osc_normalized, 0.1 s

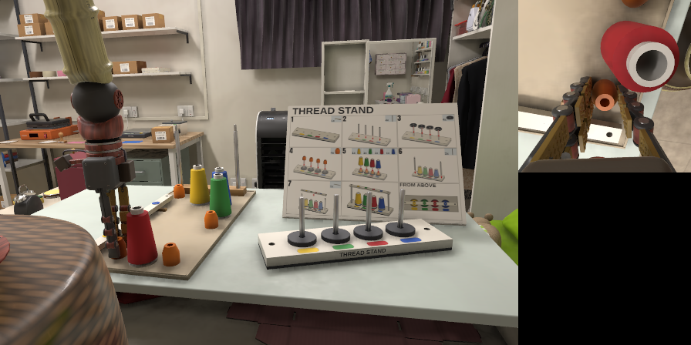R 436 51 836, -1 0 -100, -98 -19 1, 30. Base. Camera -169 -351 1142, 95 18 -25, 17 -98 -3

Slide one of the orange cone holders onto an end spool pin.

[0.003, -0.001, 0.061, 0.000, 0.000, 0.000, 0.61, 0.000, 0.000, 0.000]
